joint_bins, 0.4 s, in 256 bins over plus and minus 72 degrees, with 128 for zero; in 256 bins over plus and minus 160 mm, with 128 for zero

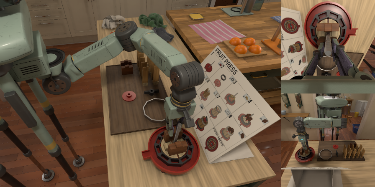R joints 3 114 85 86 67 96 9, 572 -410 143, 0 0 -100, -98 19 0, 22. Torso joints 619. Base. Camera 301 -699 702, 30 64 -71, 91 -42 0

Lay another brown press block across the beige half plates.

128 126 130 130 130 126 127 1 128 128 128 128
